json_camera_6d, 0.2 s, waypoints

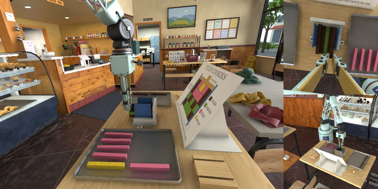R -70 52 685, 5 94 33, -16 33 -93, 12. Base. Camera 367, -5 -94 -33
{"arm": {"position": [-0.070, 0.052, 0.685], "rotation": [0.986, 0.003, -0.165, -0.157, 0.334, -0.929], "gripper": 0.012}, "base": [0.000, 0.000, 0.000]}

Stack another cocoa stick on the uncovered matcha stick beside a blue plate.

{"arm": {"position": [-0.065, 0.059, 0.683], "rotation": [0.986, 0.000, -0.167, -0.157, 0.335, -0.929], "gripper": 0.010}, "base": [0.000, 0.000, 0.000]}
